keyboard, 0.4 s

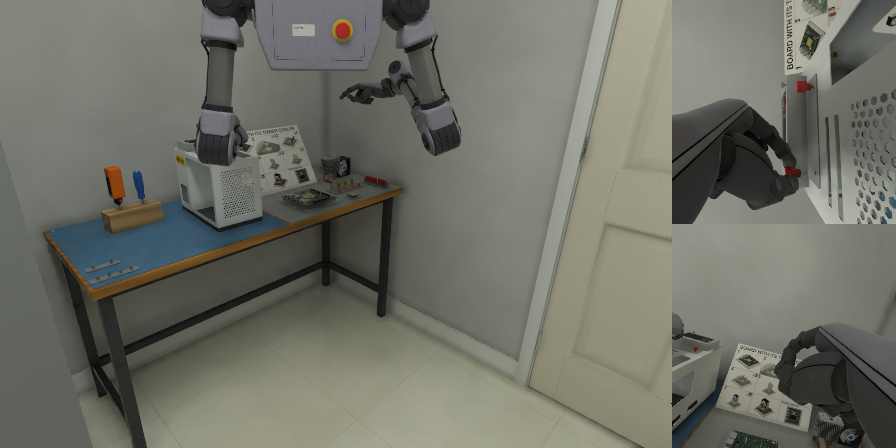R 63 187 1546, -61 79 8, -52 -47 71, 0, tips 33 78 95, 26 110 121, 5 40 64, -11 38 58, -27 36 55. L -499 315 1519, -78 61 16, -4 22 -98, 0, tips 14 -36 124, 21 -58 126, 5 -45 63, -12 -43 56, -28 -40 51. Base. Camera 1353, 0 38 92, 100 -1 0

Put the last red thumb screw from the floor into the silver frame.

L> f1 i1 x1 thumb 0 2 1 index 0 -1 1 middle 0 1 4 ring 0 1 2 little 0 1 2
